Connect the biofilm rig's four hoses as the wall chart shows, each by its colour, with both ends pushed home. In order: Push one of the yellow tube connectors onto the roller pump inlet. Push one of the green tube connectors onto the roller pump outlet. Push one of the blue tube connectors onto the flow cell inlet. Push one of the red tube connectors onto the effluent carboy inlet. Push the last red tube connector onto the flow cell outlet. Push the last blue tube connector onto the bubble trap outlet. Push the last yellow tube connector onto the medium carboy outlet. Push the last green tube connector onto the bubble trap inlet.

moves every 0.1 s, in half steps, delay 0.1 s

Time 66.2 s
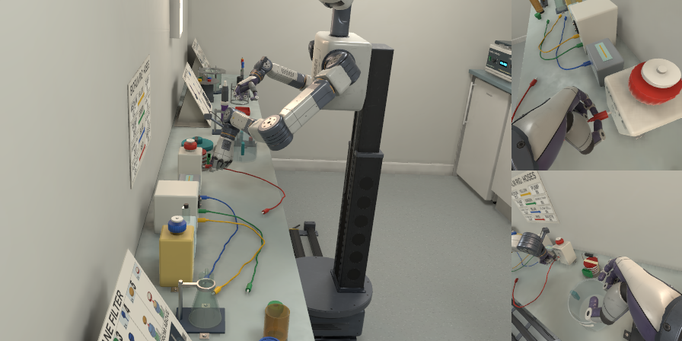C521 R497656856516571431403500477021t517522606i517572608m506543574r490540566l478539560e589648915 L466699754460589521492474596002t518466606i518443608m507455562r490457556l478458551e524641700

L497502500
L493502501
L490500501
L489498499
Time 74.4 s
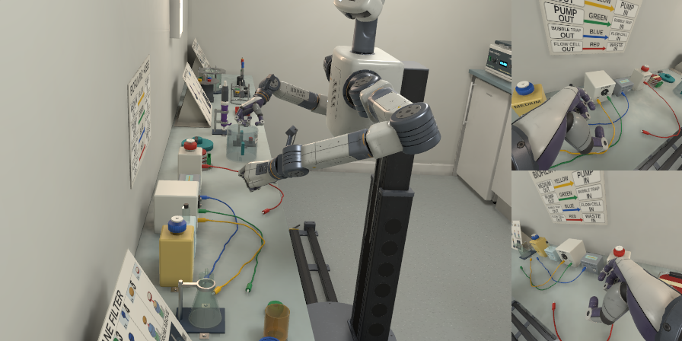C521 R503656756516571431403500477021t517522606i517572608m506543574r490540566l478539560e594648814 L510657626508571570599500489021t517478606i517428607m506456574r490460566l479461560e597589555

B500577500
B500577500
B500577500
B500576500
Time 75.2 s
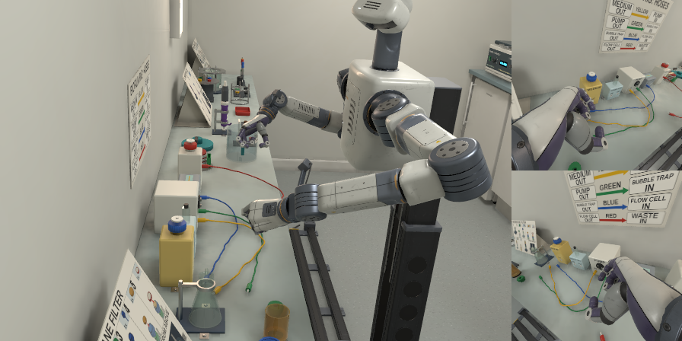C521 R507656692516571431403500477021t517522606i517572608m506543574r490540566l478539560e598648751 L514657562508571570599500489021t517478606i517428607m506456574r490460566l479461560e601589491

B501564500
B500560500
B500556500
L503498503 B500553500
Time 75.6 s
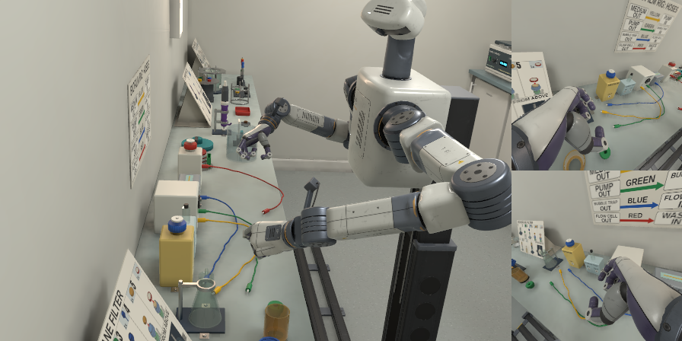C521 R508656665517571431403500477021t517522606i517572608m506543574r490540566l478539560e599648723 L516657534508571570599500489021t517478606i517428607m506456574r490460566l479461560e602589464

B500549500
B500545500
B500541500
B500535500
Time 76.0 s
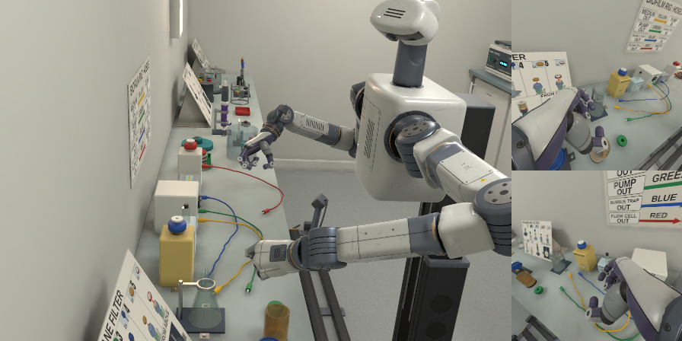C521 R509656644517571431403500477021t517522606i517572608m506543574r490540566l478539560e601648702 L517657513508571570599500489021t517478606i517428607m506456574r490460566l479461560e604589443

B500530500
B500525500
B500520500
B500515500
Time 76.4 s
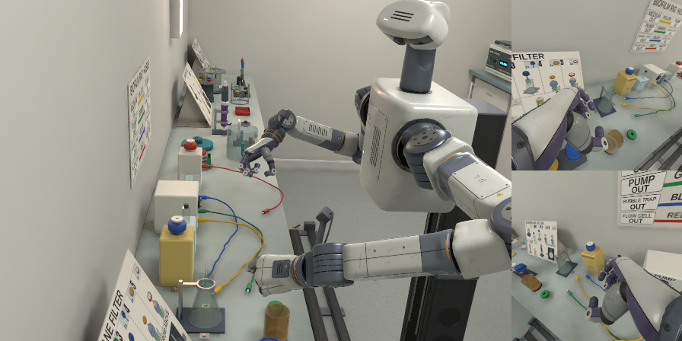C521 R510655630517571431403500477021t517522606i517572608m506543574r490540566l478539560e601648689 L518657500508571570599500489021t517478606i517428607m506456574r490460566l479461560e605589429

B500510500
hold
hold
hold
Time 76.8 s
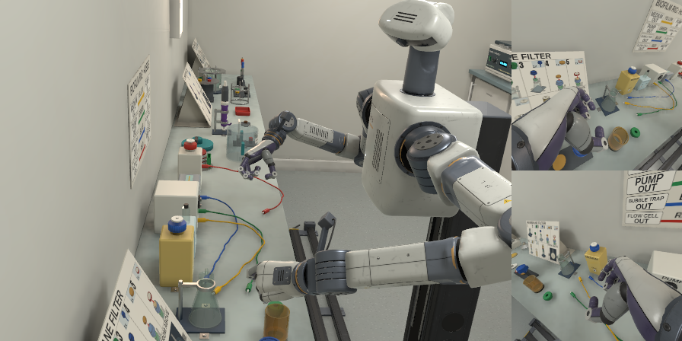C521 R510655626517571431403500477021t517522606i517572608m506543574r490540566l478539560e602648685 L518657495508571570599500489021t517478606i517428607m506456574r490460566l479461560e605589425

R503510516
R508518530500502500500
R514534556504510502500
R519550581508520501500
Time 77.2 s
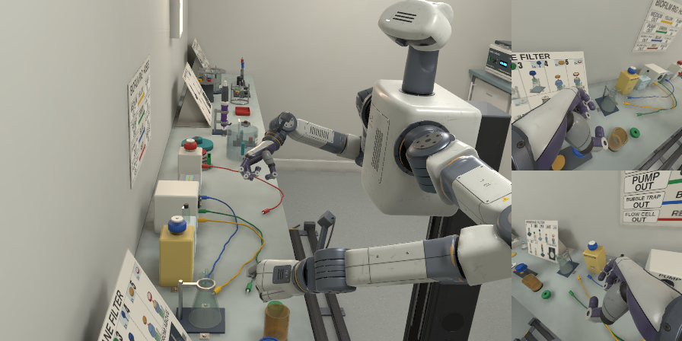C521 R511657629516571431403500477021t517522606i517572608m506543574r490540566l478539560e604648684 L518657496508571570599500489021t517478606i517428607m506456574r490460566l479461560e605589425

R525560597511530501500
R528562603516538500500
R528564603518542500500
R526564601518542500500
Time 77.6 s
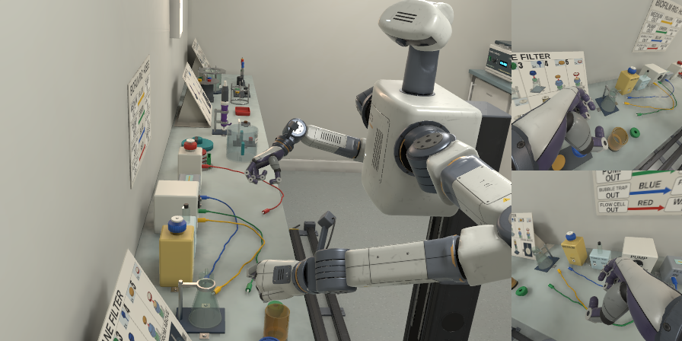C521 R515669648502576435400500497021t517522606i517572608m506543574r490540566l478539560e619649678 L518657496508571570599500489021t517478606i517428607m506456574r490460566l479461560e605589425

R526564601517542498500
R526564604517542496500
R526564604516542494500
R523564604516540494500
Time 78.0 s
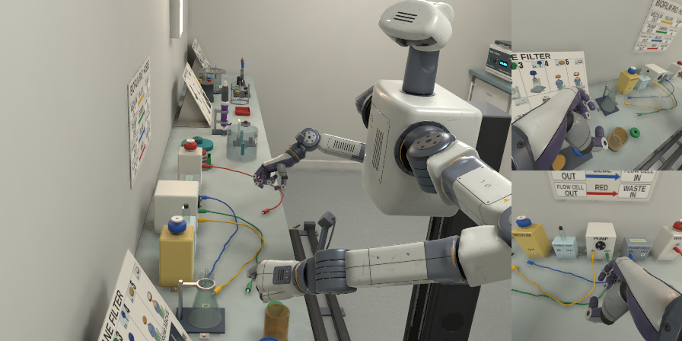C521 R520682670485583447404500527021t517522606i517572608m506543574r490540566l478539560e630650669 L518657496508571570599500489021t517478606i517428607m506456574r490460566l479461560e605589425

R522564602518542493500
R521566598516540491500
R516572589512532492500
R506572574509522495500
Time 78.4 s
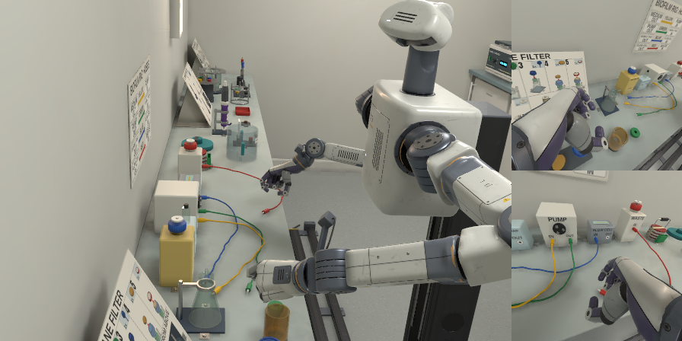C521 R525696692476589462416501554021t517522606i517572608m506543574r490540566l478539560e632652664 L518657496508571570599500489021t517478606i517428607m506456574r490460566l479461560e605589425

R495562546506514498500
R490546519
R493524504
hold
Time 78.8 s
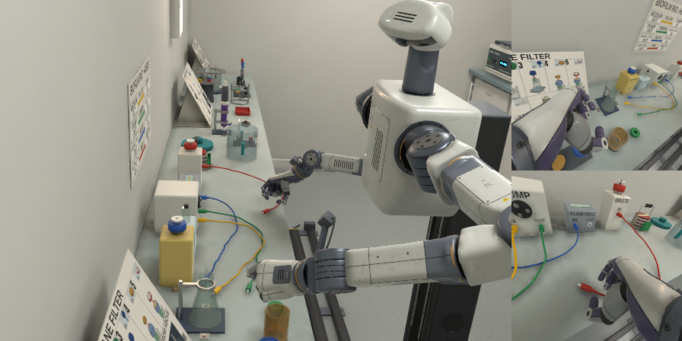C521 R525709703474591468422500563021t517522606i517572608m506543574r490540566l478539560e627656663 L518657496508571570599500489021t517478606i517428607m506456574r490460566l479461560e605589425

hold
hold
R494506500t500505500i500495500
R487512498
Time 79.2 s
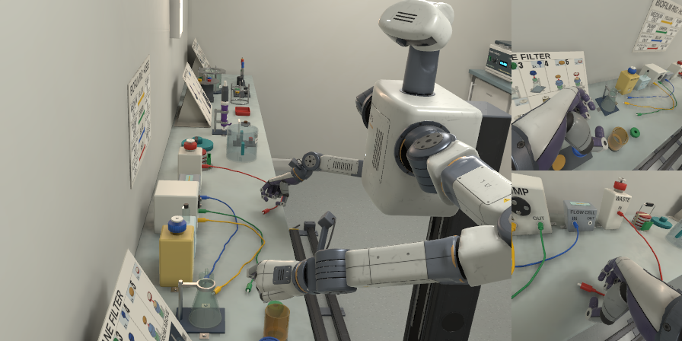C521 R525710703474591468422500563021t517522606i517572608m506543574r490540566l478539560e627656663 L518657496508571570599500489021t517478606i517428607m506456574r490460566l479461560e605589425

R482524497
R483534496i500495500
R489536494t500501500i500495500
R492528494t500501500
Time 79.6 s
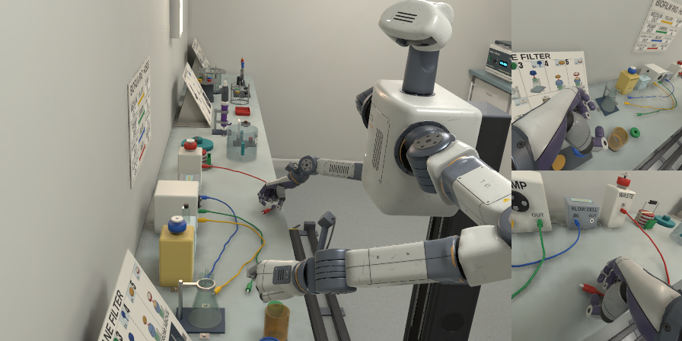C521 R522715703475591468422500563013t517527606i517567608m506543574r490540566l478539560e624658662 L518657496508571570599500489021t517478606i517428607m506456574r490460566l479461560e605589425

R496518495t501503500i501495500
R497510497t501504500i501495500
Ri501495500
Rt499503500i500495500
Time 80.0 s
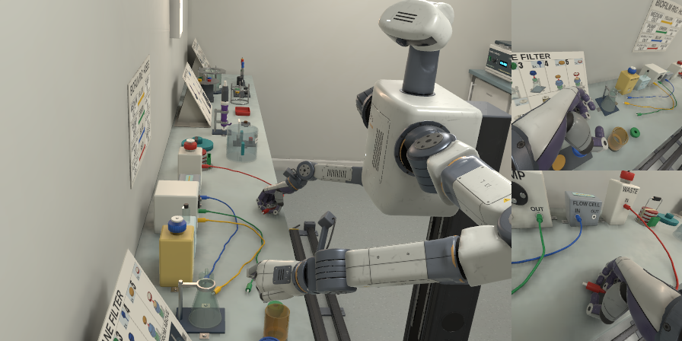C521 R521719702474591469422500563008t518529606i518561608m506543574r490540566l478539560e622660662 L518657496508571570599500489021t517478606i517428607m506456574r490460566l479461560e605589425

Rt499503500i500495500
R500506500499500498500t500503499i501496498m500500499
Rt501514493i503487492m500500497r500500497l501500498
Rt503523486i505479484
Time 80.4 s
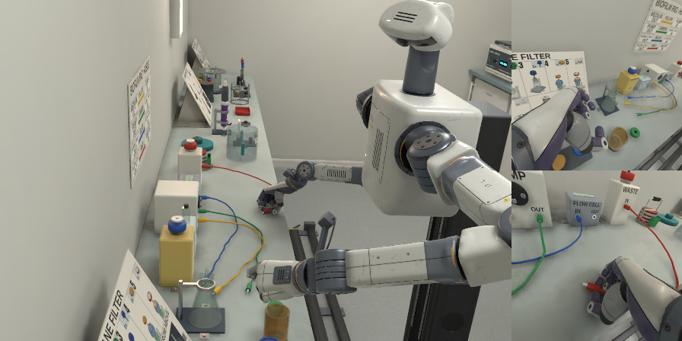C521 R520719702474591469422500563004t518532606i518558608m506543574r490540566l478539560e622660662 L518657496508571570599500489021t517478606i517428607m506456574r490460566l479461560e605589425

Rt503525484i505478482m500500497r500500497l501500497
R503504500t503526484i506476483m500500497r500500497l501500497
Rm500500497r500500497
Rm500500497r500500497l500500498
